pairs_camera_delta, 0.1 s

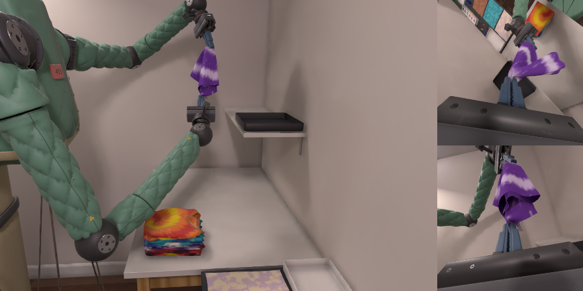R -72 -195 1302, -3 -75 66, 100 0 5, 2. L -33 -416 1307, 30 94 -17, -44 30 84, 2. Base. Camera 1472, 2 -96 -27

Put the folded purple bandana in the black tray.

R: position x=-3 y=+2 z=-4 rotation rx=-5.4 ry=-0.2 rz=-0.7 grip=-2 | L: position x=-9 y=+5 z=+18 rotation rx=-1.4 ry=-3.1 rz=+1.6 grip=-2 | base forward=+0 left=+0 turn_left=+0.0
